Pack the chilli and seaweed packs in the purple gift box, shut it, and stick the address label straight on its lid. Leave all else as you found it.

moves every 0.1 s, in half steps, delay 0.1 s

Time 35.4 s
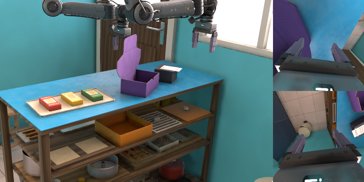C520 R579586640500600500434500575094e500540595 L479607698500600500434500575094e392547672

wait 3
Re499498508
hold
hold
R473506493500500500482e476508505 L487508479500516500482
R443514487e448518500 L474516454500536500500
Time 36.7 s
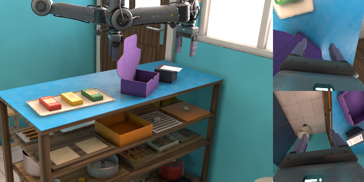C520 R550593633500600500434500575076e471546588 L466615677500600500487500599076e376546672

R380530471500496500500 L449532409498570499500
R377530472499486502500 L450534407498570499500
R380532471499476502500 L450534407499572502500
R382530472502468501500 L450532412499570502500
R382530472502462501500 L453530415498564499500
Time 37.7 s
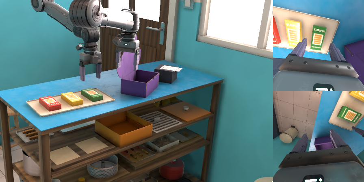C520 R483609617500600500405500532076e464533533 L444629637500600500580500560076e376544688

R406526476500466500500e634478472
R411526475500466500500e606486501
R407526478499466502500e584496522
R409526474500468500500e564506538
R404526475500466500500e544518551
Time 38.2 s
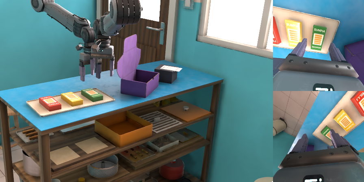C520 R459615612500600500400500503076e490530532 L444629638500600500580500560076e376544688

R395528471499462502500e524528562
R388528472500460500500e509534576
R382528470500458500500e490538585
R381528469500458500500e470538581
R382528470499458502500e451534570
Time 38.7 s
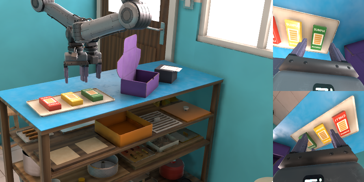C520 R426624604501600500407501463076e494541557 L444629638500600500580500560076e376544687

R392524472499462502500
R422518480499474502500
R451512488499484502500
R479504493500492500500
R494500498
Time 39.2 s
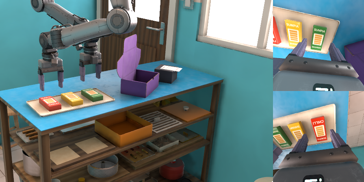C520 R405629598500600501420500440076e483545566 L444629638500600500580500560076e376544687

hold
hold
R496530505 L505530493
R492562509 L511562485
R492574509499498502500 L511572483500498500500
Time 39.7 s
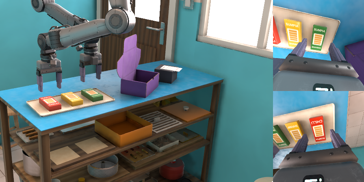C520 R404634599500600500420501440076e479545566 L445634637500600500580500561076e380545686

R494570508 L508570486
R496560505500500500500 L505562493
R499548502 L503548499
R499526502 L500526500
hold
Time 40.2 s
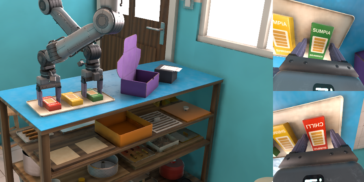C520 R403651600500600500420500440076e470546567 L447651634500600500579500561076e388546682

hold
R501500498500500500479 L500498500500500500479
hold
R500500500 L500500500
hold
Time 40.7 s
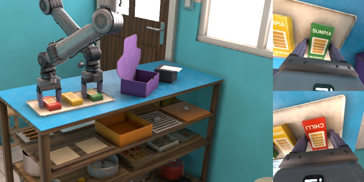C520 R403651600500600500420500440068e470546567 L447651634500600500579500561066e388546682

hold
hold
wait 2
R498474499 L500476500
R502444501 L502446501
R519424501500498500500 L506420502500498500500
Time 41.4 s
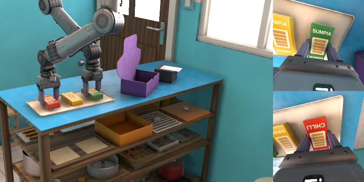C520 R402647600500600500420500440057e471546567 L447647634500600500579500561057e387546682

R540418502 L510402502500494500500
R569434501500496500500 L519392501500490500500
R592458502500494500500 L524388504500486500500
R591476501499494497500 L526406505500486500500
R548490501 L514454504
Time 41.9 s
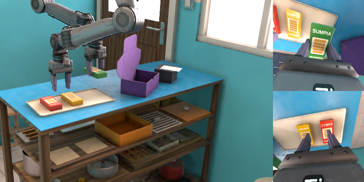C520 R419630601500600500422500437055e490542561 L451619635501600500573500568057e377545683

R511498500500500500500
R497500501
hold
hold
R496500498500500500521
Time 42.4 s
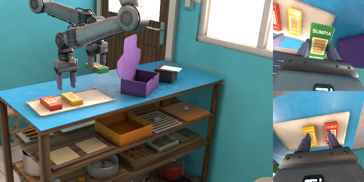C520 R423629601500600500423500436055e495541558 L452616636500600500572500569057e376545681

R482500497
R464502493500502500500
R445502492500504500500
R435502490500504500500
R445502492500504500500
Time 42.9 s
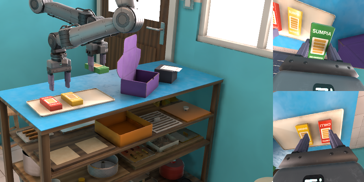C520 R411629599500600500421500438076e487544563 L452616636500600500572500569057e376545681

R464500493
R483500495
hold
hold
hold
R495530507
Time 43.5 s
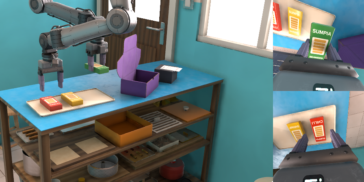C520 R406629598500600500421500439076e484545565 L452616636500600500572500569057e376545681

R488562512
R486572512
R491568511
R498560506
R499548502
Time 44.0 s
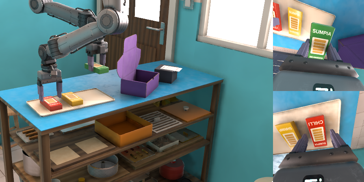C520 R404646601500600500421500439076e473546566 L452616636500600500572500569057e376545681

R500526500
hold
hold
R500500500500500500479
hold
hold
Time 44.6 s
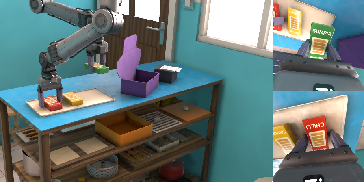C520 R404651601500600500421500439076e471546567 L452616636500600500572500569057e376545681

hold
hold
hold
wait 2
R500474500 L502482496500496500500
R502444501 L505462493500494500500
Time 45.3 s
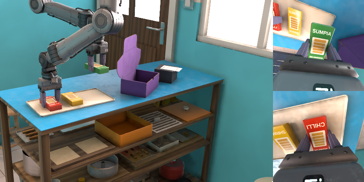C520 R404650601500600500421500439057e471546567 L452615636500600500572500569057e376545681

R518424499500498500500 L508450491500492500500
R537418500 L510444491500490500500
R566434504500496500500 L512450497500490500500
R589456505500494500500 L513462501500494500500
R605470503500494500500 L509478508500496500500
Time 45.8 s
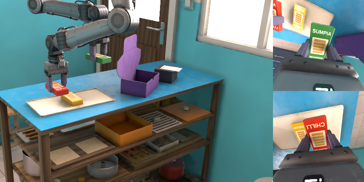C520 R414631602500600500422500437057e486544562 L455602634500600500566500575057e375545676

R609476498500494500500 L507490514
R614480496500494500500 L499496519
R621480497501494498500 L492498518
R624480500501494498500e541450435 L483502515
R622480508500494500500e522454438 L479500509
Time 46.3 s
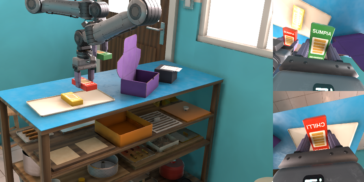C520 R450624601500600500427500432057e506530542 L454600638500600500565500576057e372545676

R622482515500494500500e508464449 L478500501
R622482519500494500500e505476467 L476500494
R623480528500494500500e508490491 L484500487
R619478533498494499500e514500513 L492500483
R612478534498494499500 L501500481
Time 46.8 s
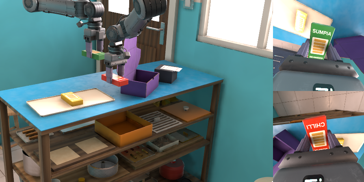C520 R483618608500600500431500428057e509524536 L449600636500600500565500576057e369544679

R603478535500494500500 L510500482
R595480532500494500500 L516500483
R584480527498494499500 L518498488
R564484518 L516498494
R543490512500498500500 L510500496
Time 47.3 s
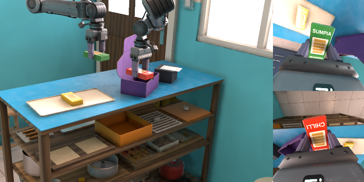C520 R506613615500600500434500425057e515524542 L452600633500600500565500576057e373545677

R522496505
hold
hold
hold
hold
B500498503
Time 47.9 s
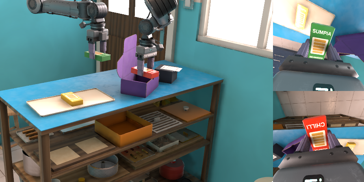C520 R511612616500600500435500424057e518523544 L453600632500600500565500576057e375545676

B500495508
B500492514
B500488519
B500485525
B501482530
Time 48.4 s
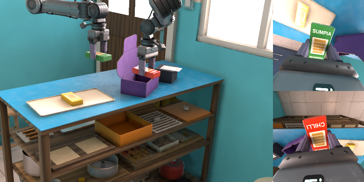C520 R513612617500600500438500421057e525523546 L455600631500600500561500579057e374545669

B501478536
B501475541
B501472545
B501470550
B502467555
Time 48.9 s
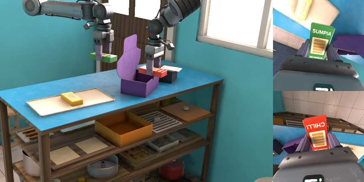C520 R521612621500600500450500414057e541523551 L462600626500600500550500587057e376545655

B502464559
B502462562
B502460566
B503458570
B503456572
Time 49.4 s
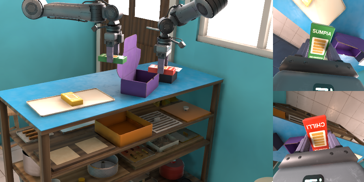C520 R532612630500600500471500404057e569523567 L474600622500600500529500596057e384545630

B503455575
B504453578
B504452579
B504451581
B504451582
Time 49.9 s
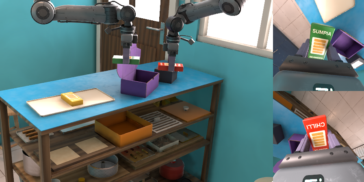C520 R544612645500600500500500400057e597523595 L490600620501600500499500600057e402545601

B504450583
B503449584
B503449584
B504450583
B504451582
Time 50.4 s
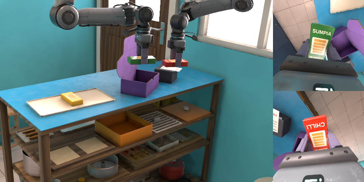C520 R551612666500600500535500406057e619523643 L509600624501600500464500593057e436545574

B504451582
B504452580
B504452578
B503454575
B503456573
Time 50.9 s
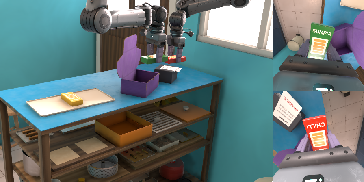C520 R550612685500600500560500420057e623523676 L523600632500600500440500580057e463545565

B503458570
B502459568
B502461564
B502464560
B502467555
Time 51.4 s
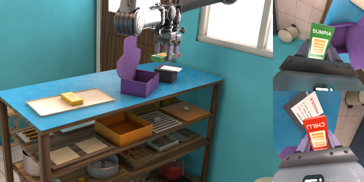C520 R545612702500600500581500441057e616523718 L534600644500600500419500559057e499545562

B501469551
B501472546
B501475542
B501478537
B501481531
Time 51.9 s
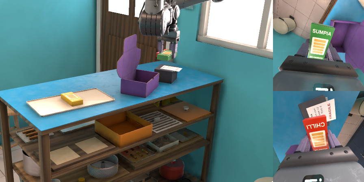C520 R540612712500600500589500455057e608523736 L538600652500600500410500544057e515545565

B500484526
B500487521
B500491515
B500495509
hold
